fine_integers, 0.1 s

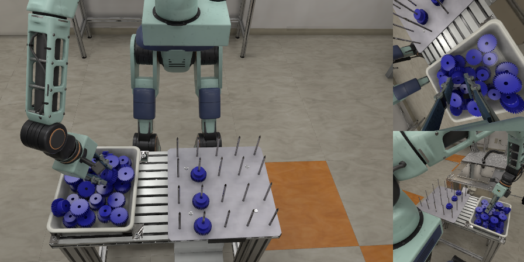R 451 -217 85, -27 22 -94, 91 -27 -32, 33. Base. Camera 958 -6 871, -64 6 -76, 5 100 4
45144,-21716,8548,-22637,-16458,1252,3317,0,0,0

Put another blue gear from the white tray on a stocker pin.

44454,-19620,11610,-22984,-16818,1689,2384,2,-23,0
